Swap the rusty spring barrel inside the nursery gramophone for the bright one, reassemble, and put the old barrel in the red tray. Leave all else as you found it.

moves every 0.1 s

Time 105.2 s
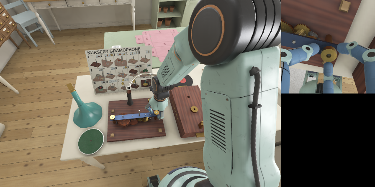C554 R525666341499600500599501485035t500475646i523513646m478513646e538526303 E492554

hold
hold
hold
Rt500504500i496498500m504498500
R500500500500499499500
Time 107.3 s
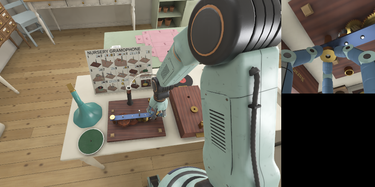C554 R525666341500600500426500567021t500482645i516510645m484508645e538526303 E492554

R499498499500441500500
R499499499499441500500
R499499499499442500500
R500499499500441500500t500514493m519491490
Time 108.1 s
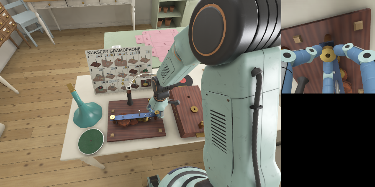C554 R525665341500600500440500420021t500481645i517509646m485508645e538526302 E492554

R500499500499442500500i482489489m517490490
R500500500499446500500
R500500500500466500500
R500500500500488500500
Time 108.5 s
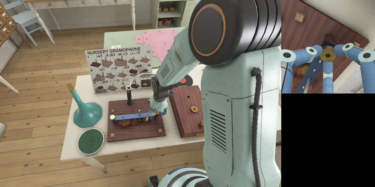C554 R525665340500600500508500400021t500481645i517509646m485508645e538526302 E492554

R500499500500498501500
hold
R500500500
R500498500500501500500m516490490
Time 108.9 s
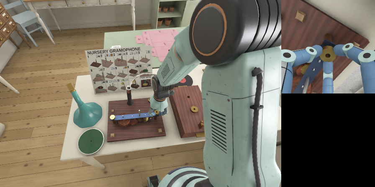C554 R525665340499600500510500400021t500481645i517509646m485508645e538526302 E492554

R500487500500505499500
R498476502500513499500
R493473508500528500500
R488476515500543500500
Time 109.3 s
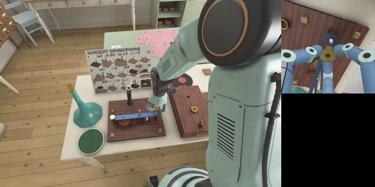C554 R523655343500600500479500402021t500481645i517509646m485508645e539522297 E492554

R484491519500551500500
R483507521500552500500t500515492i482490489
R484517520500553500500m515489491
R486522517501555500500
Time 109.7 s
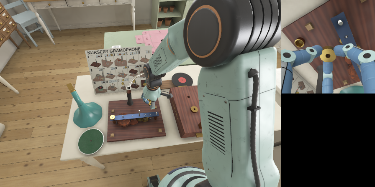C554 R516657350500600500422500438021t500481645i516510645m485508645e536526301 E492554

R488525514501555500500
R489527512501553500500
R491530511500553500500
R493532509500550500500
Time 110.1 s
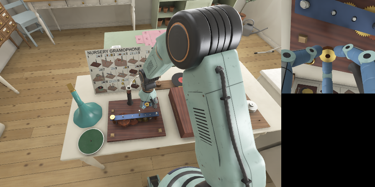C554 R511671357500600500403500524021t500481645i516510645m484507646e531536311 E492554

R496529505501540500500i484488490m517490490
R498522502501527500500
R500512500500514500500
R500504500500505500500
